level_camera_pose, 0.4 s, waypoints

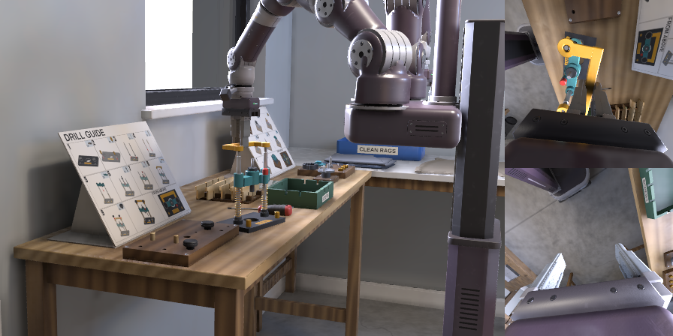R 498 102 1939, 0 100 0, -81 0 59, 94. L -29 187 1719, 0 100 0, -80 0 60, 15. Base. Camera 407, 0 15 99, 100 -2 0
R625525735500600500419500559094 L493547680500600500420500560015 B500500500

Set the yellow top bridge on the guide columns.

R624525735 L493550680499600500420499560000
